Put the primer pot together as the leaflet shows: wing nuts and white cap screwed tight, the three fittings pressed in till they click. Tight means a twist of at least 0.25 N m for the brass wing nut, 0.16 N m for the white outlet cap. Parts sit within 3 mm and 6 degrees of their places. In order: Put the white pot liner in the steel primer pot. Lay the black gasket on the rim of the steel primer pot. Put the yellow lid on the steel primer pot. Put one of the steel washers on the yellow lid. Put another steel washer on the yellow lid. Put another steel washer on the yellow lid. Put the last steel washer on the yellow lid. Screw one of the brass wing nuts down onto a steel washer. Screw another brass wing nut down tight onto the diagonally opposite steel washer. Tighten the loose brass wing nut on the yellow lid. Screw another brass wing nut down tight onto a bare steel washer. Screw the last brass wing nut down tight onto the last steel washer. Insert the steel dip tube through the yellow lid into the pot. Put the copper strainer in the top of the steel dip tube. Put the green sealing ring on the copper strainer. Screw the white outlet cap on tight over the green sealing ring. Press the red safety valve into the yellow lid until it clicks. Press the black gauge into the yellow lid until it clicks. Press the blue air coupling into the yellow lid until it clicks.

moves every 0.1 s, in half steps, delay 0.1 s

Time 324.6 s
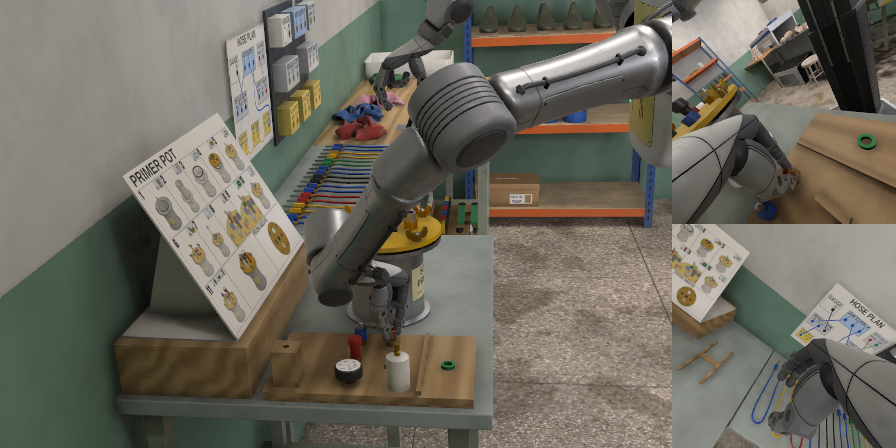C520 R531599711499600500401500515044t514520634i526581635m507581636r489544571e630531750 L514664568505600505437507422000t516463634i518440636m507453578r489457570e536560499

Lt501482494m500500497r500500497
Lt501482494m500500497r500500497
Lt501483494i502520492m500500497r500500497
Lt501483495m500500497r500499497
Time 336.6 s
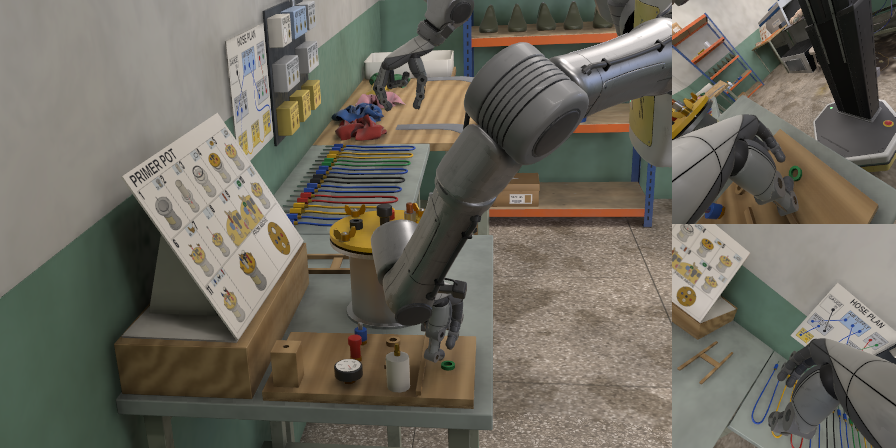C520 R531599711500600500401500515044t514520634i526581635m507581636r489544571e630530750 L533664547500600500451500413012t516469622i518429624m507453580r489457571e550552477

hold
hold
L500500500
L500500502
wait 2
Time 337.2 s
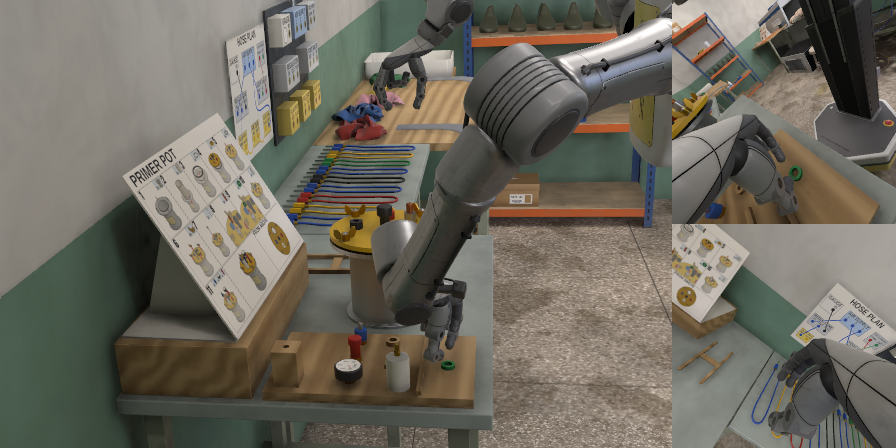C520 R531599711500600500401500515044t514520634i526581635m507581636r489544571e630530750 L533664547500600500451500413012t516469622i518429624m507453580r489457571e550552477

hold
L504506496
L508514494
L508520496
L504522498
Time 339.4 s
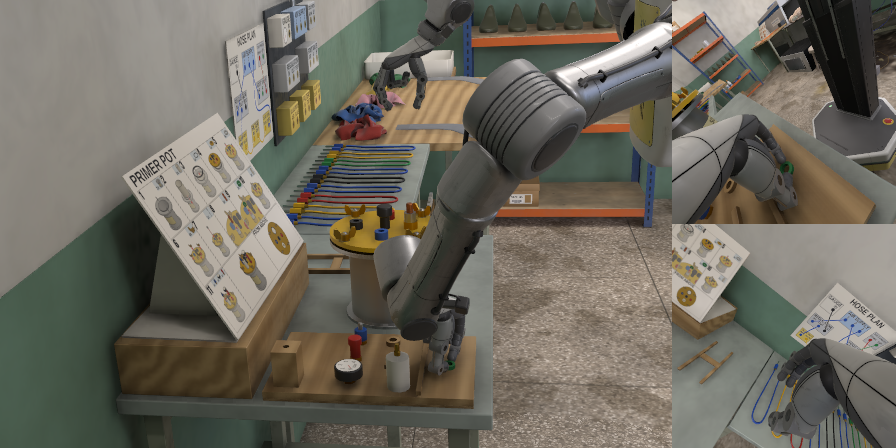C520 R531599711499600500401499515044t514520634i526581635m507581636r489544571e630530750 L534670547500600500451500413006t517465622i518433623m507453576r489456567e550557478

L502472500
L502462506
L499458514
L497454524
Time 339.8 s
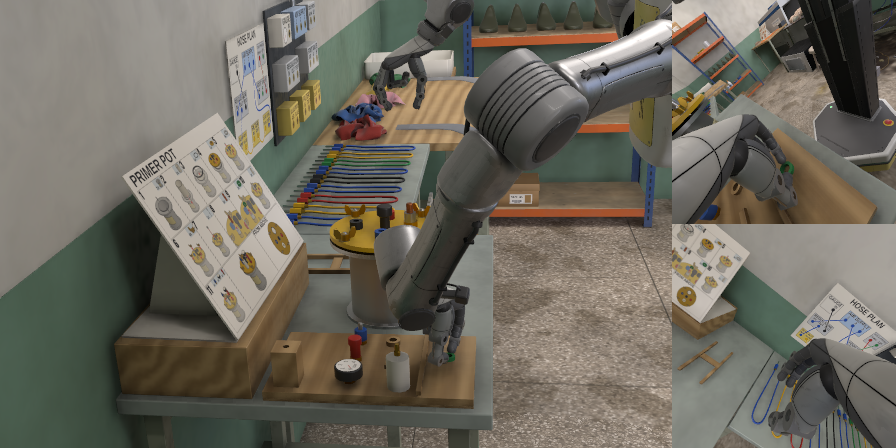C520 R531599711500600500401500515044t514520634i526581635m507581636r489544571e630530750 L534665547500600500451500413005t517464622i518433623m507453575r489456567e550553477

L494446534
L493434548e481454525
L493426560
L492420570
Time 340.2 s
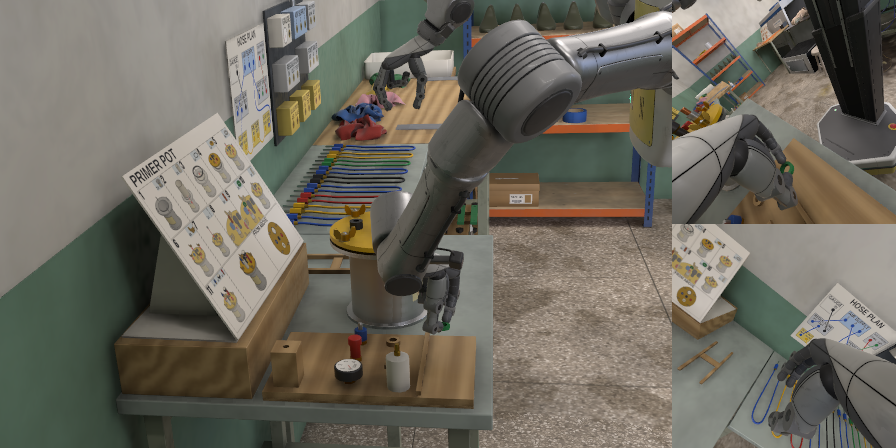C520 R531599711500600500401500515044t514520634i526581635m507581636r489544571e630530750 L533654554500600500451500413005t517464622i518433623m507453575r489456567e548545480

L490418572
L490416572
L490416574
L492420572
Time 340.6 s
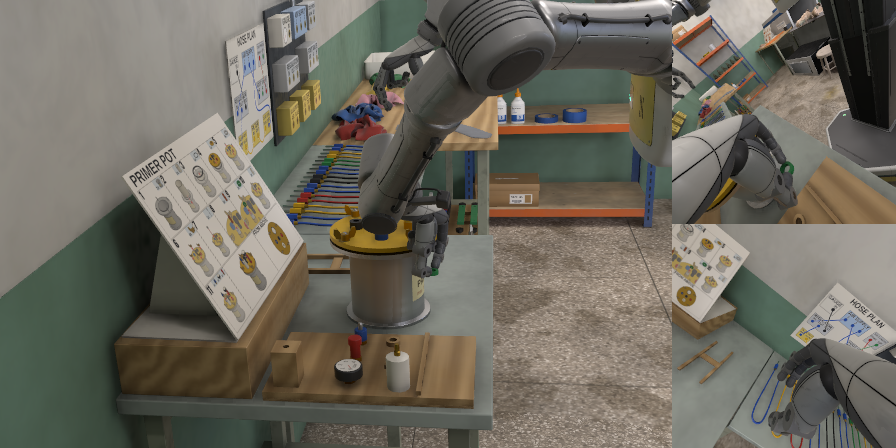C520 R531599711500600500401500515044t514520634i526581635m507581636r489544571e630530750 L530636570500600499451499413005t517464622i518433623m507453575r489456567e544534488

L492422570
L493432564
L493444558
L493458552
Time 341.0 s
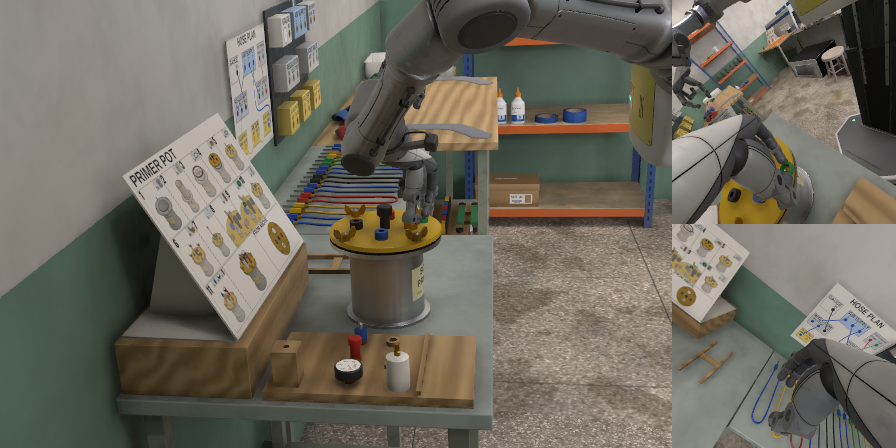C520 R531599711500600500401500515044t514520634i526581635m507581636r489544571e630530750 L528620585500600499451499413005t517464622i518433623m507453575r489456567e540524498

L495466548t499498500
L496476544
L496484542
L496492542t499497499
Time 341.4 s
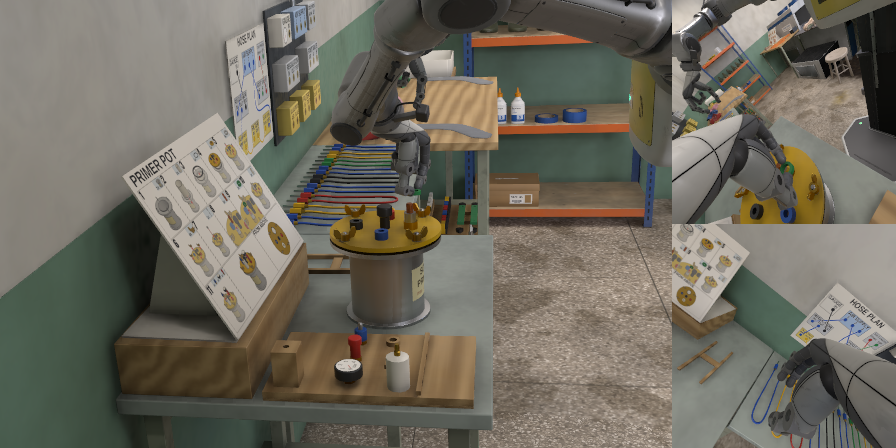C520 R531599711500600500401500515044t514520634i526581635m507581636r489544571e630530750 L526613596500600499451499413005t517465622i518433623m507453575r489456567e537520506

L496498540
L496504534t499497499i500503499
L498512528
L499518518
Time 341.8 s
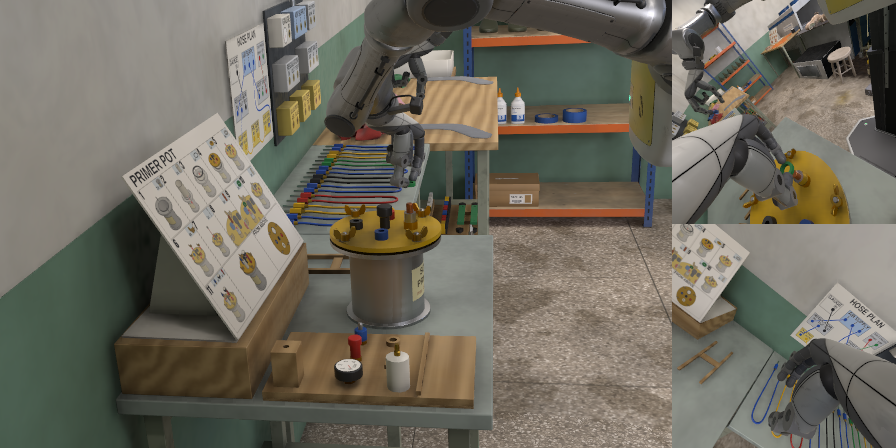C520 R531599711500600500401500515044t514520634i526581635m507581636r489544571e630530750 L525612605500600499451500413005t517464622i518433623m507453575r489456567e534521514

L500518508
L502512502
hold
Lt499497499
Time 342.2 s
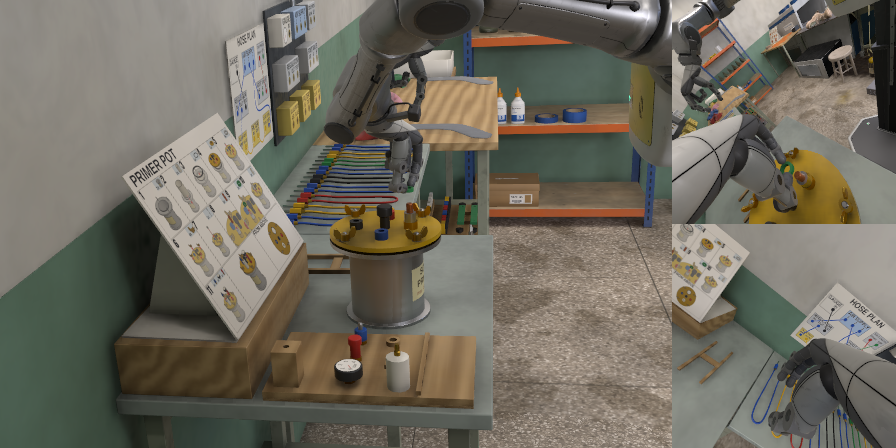C520 R531599711500600500401500515044t514520634i526581635m507581636r489544571e630530750 L525616608500600500451500413005t517464622i518433623m507453575r489456567e532523517

Lt499497499
Lt499497499
Lt499497499
L502498496t499498499
L502498494t499498499
Lt499498500
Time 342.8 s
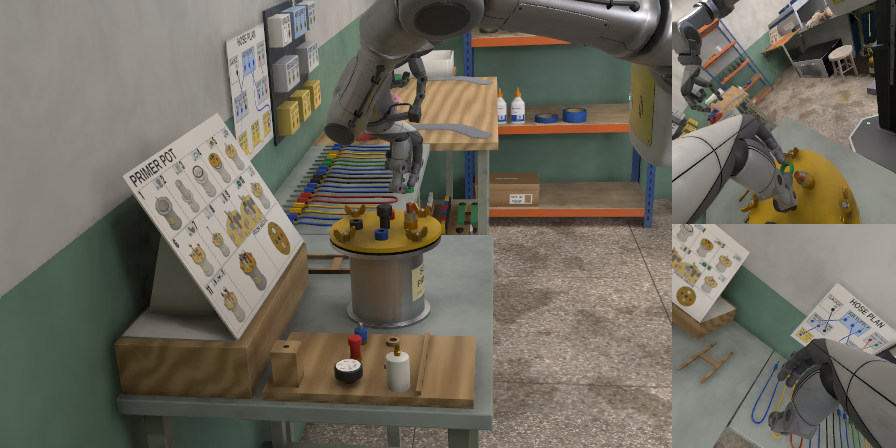C520 R531599711500600500401500515044t514520634i526581635m507581636r489544571e630530750 L525616608500600500451500413005t517464622i518433623m507453575r489456567e532523517

Lt499497500
Lt499497500
Lt499497499
L502500496t499497499
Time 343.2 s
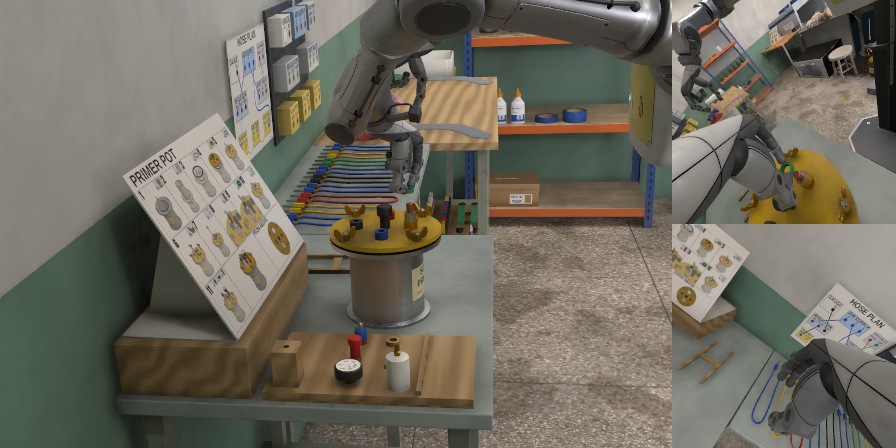C520 R531599711499600500401500515044t514520634i526581635m507581636r489544571e630530750 L525616608500600500451500413005t517464623i518433623m507453575r489456567e532523516

L502504496502500498500t499497499
L504508494t499497499
L504508492504500498500t499497499
L504508494t499497499
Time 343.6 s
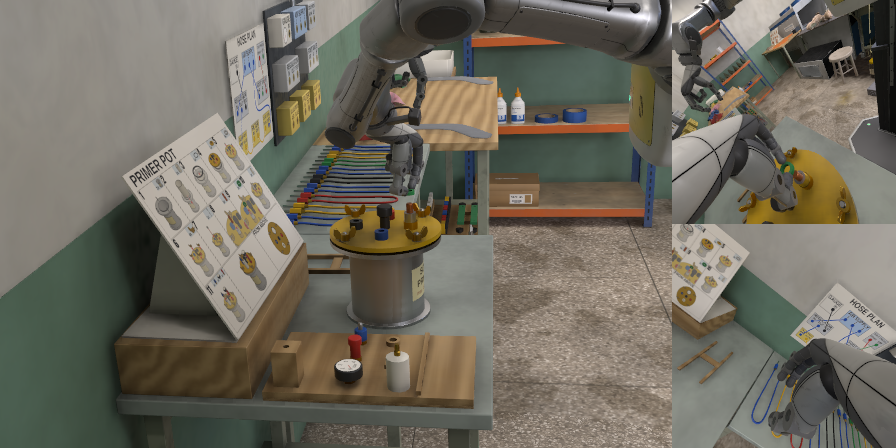C520 R531599711500600500401500515044t514520634i526581635m507581636r489544571e630530750 L525617607501600500451501413005t517464623i518433623m507453575r489456567e532525516

L502508496502500498500t499497499i501503499
L502508498t499497499
L502510498t499497499
L502510498t499497499
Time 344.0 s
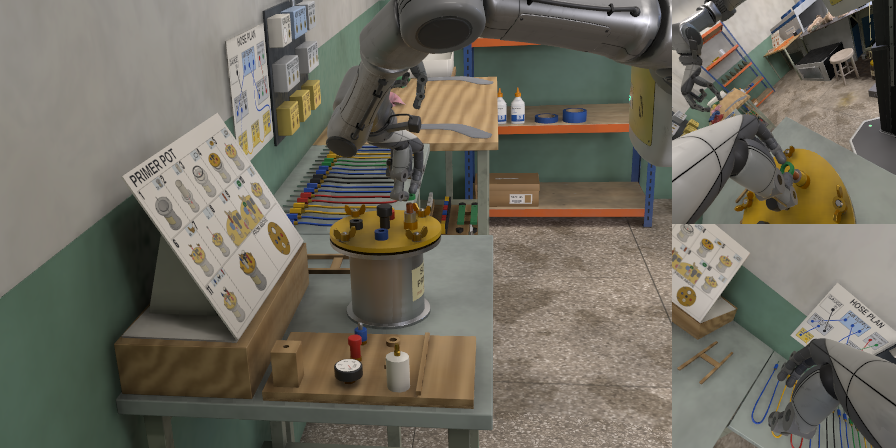C520 R531599711499600500401499515044t514520634i526581635m507581636r489544571e630530750 L525619607502600502451503413005t517464623i519433623m507453575r489456567e532527514

L502510498t499497499
L502510496t499497499
L502510496t499497499
L502508498t499497499
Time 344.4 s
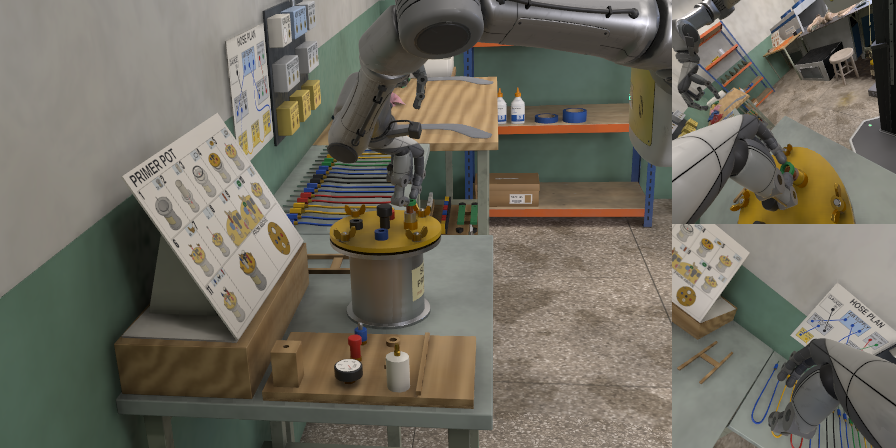C520 R531599711500600500401500515044t514520634i526581635m507581636r489544571e630530750 L525622607502600502451503413005t517464623i519433623m507453575r489456567e531529515

L502508498t499497499
L502508498t499497499
L502508498t499497499
L502506498t499497499
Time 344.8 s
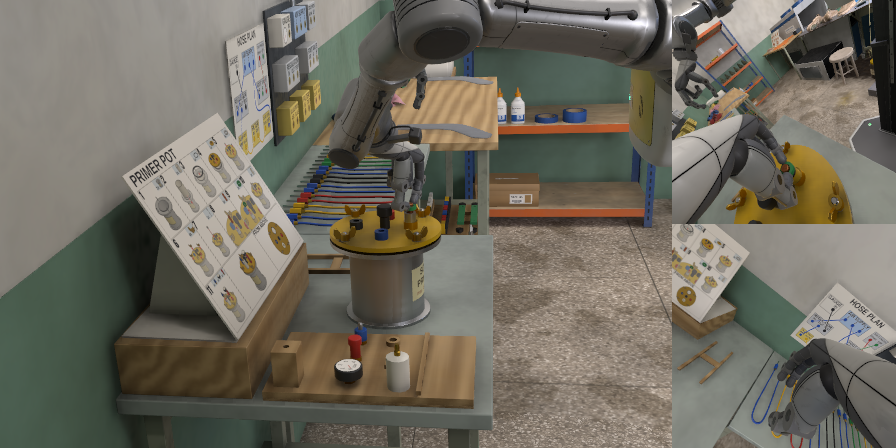C520 R531599711499600500401500515044t514520634i526581635m507581636r489544571e630530750 L525624607502600502451503413005t517464623i519433623m507453575r489456567e531530515

Lt499497499
Lt499497499
Lt499497499
Lt499497499
Lt500498499i500502499
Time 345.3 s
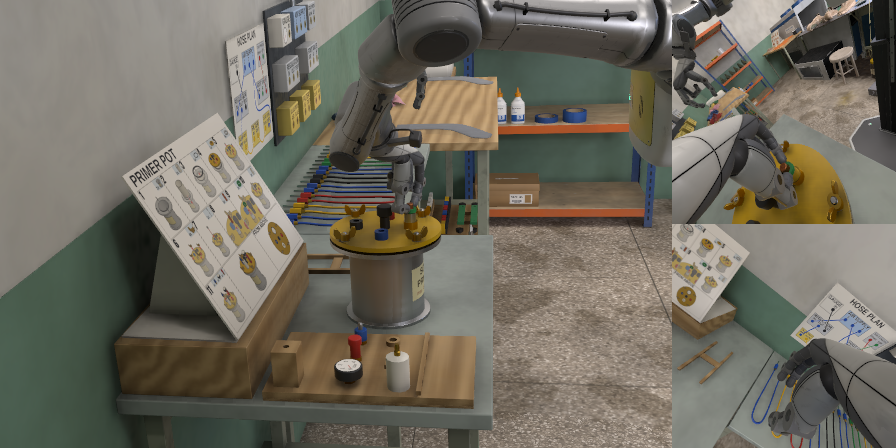C520 R531599711499600500401500515044t514520634i526581635m507581636r489544571e630530750 L525625607502600502451503413005t517464623i519433623m507453575r489456567e531531515

Lt500500501i500501500
Lt500501500i500499500
Lt500501500
Lt500501500i500498500
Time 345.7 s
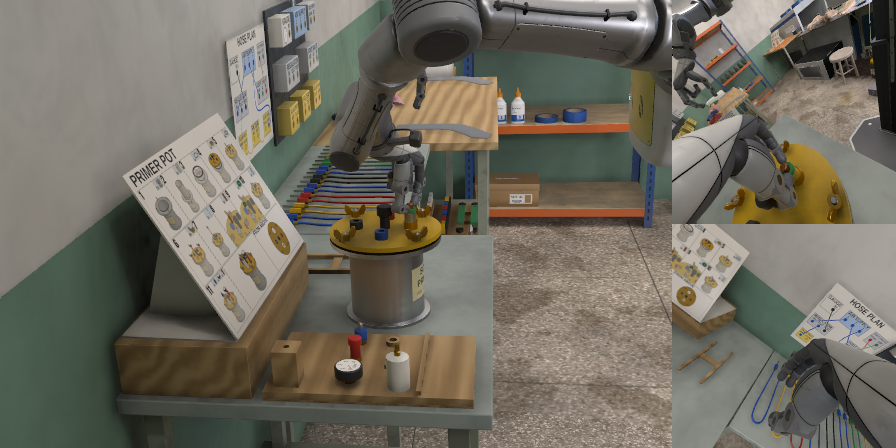C520 R531599711500600500401500515044t514520634i526581635m507581636r489544571e630530750 L525625607502600502451503413006t517465623i519433624m507453575r489456567e531531515

Lt500502500
Lt499505500i499495500
Lt499505499i499496500m500500503r500501502
Li499498500m500500504r500501503
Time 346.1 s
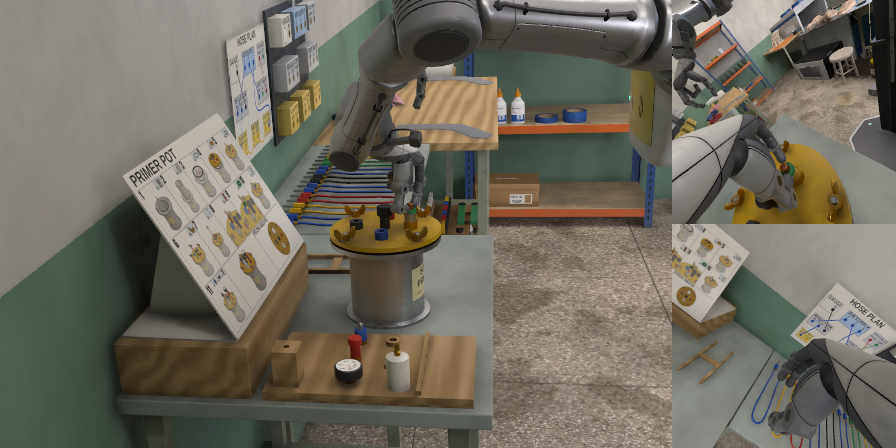C520 R531599711499600500401500515044t514520634i526581635m507581636r489544571e630530750 L525625607502600502451503413010t517467623i518430624m507453575r489456567e531531515

Lm500500504r500501503
L502490496r500500502
L502474496r500500502
L502462498m500500501
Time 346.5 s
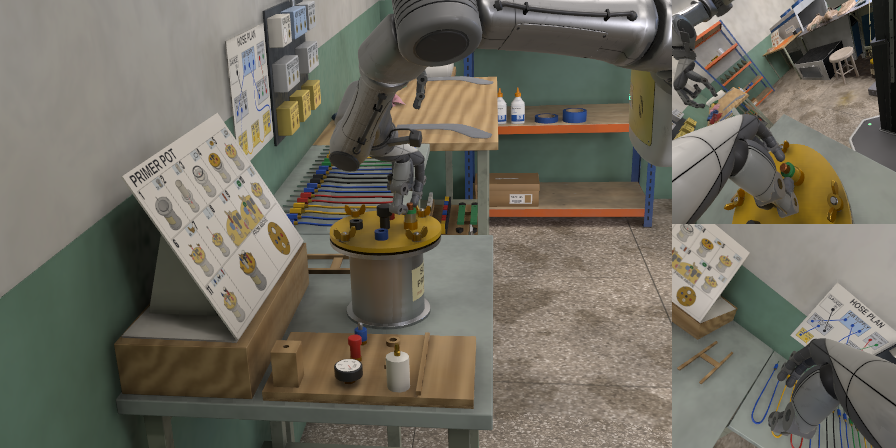C520 R531599711500600500401500515044t514520634i526581635m507581636r489544571e630530750 L525624607502600502451503413014t516471622i518428624m507453579r489457570e531531515

L502458498
L502468498
L502484498
hold
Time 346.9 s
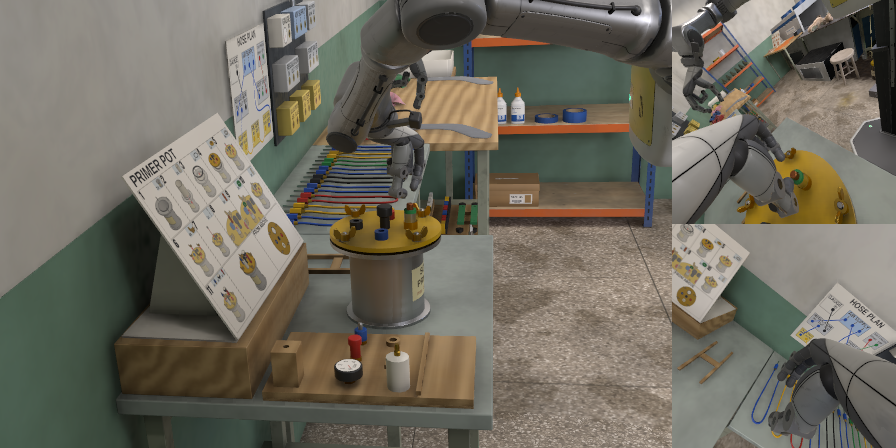C520 R531599711499600500401499515044t514520634i526581635m507581636r489544571e630530750 L525617607502600502452503413014t516471622i518428624m507453580r489457571e532526514

hold
hold
Lt500501501i500498502
Lt498507507i498490508
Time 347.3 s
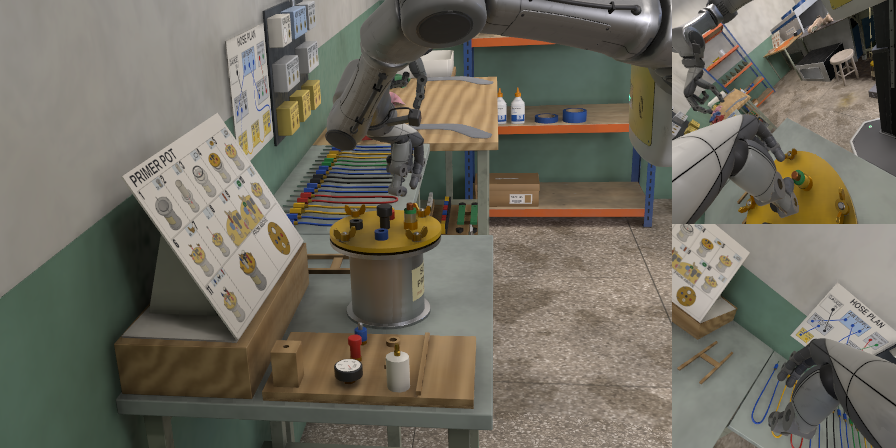C520 R531599711500600500401500515044t514520634i526581635m507581636r489544571e630530750 L525616607502600502451503413014t516471622i518428624m507453580r489457571e533525514

Lt496520512i498476512
Lt494532510i499470509
Lt495530504i501476503
Li501485498
